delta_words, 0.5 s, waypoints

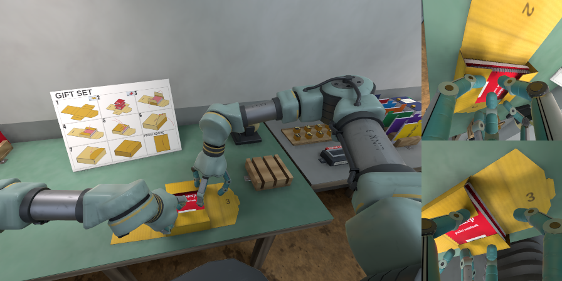R -13 495 362, -13 97 -18, 66 -5 -75, 73, tips 0 -44 145, 39 22 146, -39 22 146. L -109 495 299, 13 87 48, -88 -13 46, 22, tips 0 19 146, 17 -9 147, -17 -10 147. Base. Camera 552, 0 62 78, 100 0 0

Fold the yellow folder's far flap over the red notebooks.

R right 9 down 2 near 8 tipaway 3 cw 1 tipleft 3 open 20t500487501i508504500m493504500 L down 4 tipaway 0 open 9t500500500i511495503m500500500 B500500500
